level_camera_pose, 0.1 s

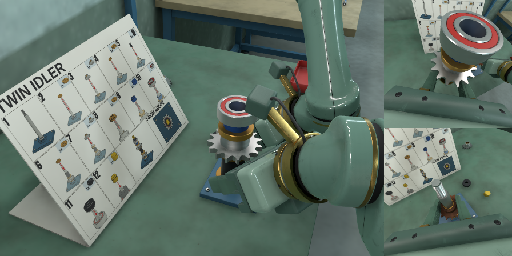R 100 477 628, -56 65 51, 68 0 74, 35. L 56 367 390, -46 65 61, 80 0 60, 42. Base. Camera 610, 0 60 80, 100 0 0
R525619407444565551568500574035 L514592348454565561580500560042 B500500500

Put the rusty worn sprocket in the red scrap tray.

R525610407444565552568500574000 L514591348454565561580500560032
